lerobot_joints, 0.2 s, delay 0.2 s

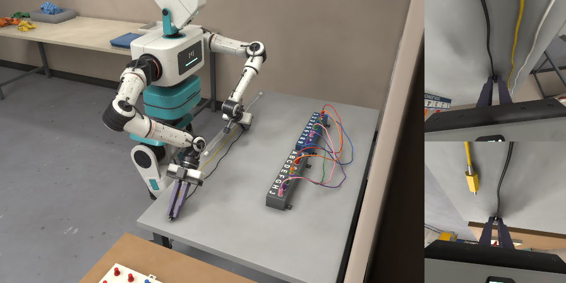R joints 87 69 -124 114 45 -94 -32, 347 -526 19, 0 -71 -71, 100 0 0, 15. L joints 88 -1 -123 95 90 -101 7, 344 152 19, 0 70 -71, -100 -1 0, 15. Torso joints 384. Base. Camera 934 -1354 923, -39 76 -52, 90 44 -2
{"right_j1.pos": 86.5, "right_j2.pos": 69.4, "right_j3.pos": -123.8, "right_j4.pos": 114.4, "right_j5.pos": 44.8, "right_j6.pos": -94.5, "right_j7.pos": -32.3, "right_grip.pos": 11, "left_j1.pos": 88.3, "left_j2.pos": -0.5, "left_j3.pos": -123.4, "left_j4.pos": 95.3, "left_j5.pos": 90.4, "left_j6.pos": -101.4, "left_j7.pos": 7.1, "left_grip.pos": 11, "t1.pos": 384.5, "forward.pos": 0.0, "left.pos": 0.0, "turn_left.pos": 0.0}

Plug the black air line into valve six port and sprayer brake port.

{"right_j1.pos": 93.2, "right_j2.pos": 70.2, "right_j3.pos": -115.9, "right_j4.pos": 117.3, "right_j5.pos": 54.0, "right_j6.pos": -100.3, "right_j7.pos": -32.0, "right_grip.pos": 0, "left_j1.pos": 96.8, "left_j2.pos": 6.3, "left_j3.pos": -117.4, "left_j4.pos": 100.5, "left_j5.pos": 93.3, "left_j6.pos": -102.3, "left_j7.pos": 9.0, "left_grip.pos": 0, "t1.pos": 383.9, "forward.pos": 0.0, "left.pos": 0.0, "turn_left.pos": 0.0}
